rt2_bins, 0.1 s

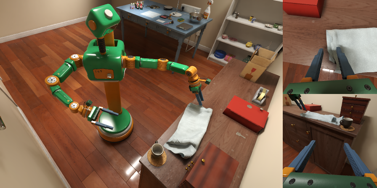R 458 93 856, 23 94 -25, 97 -23 0, 80. L 313 652 859, 30 47 -83, 85 -53 1, 36. Camera 908 200 1554, -69 6 -72, 4 100 5

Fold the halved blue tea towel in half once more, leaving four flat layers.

0 128 128 128 128 128 128 0 131 131 122 128 126 128 139
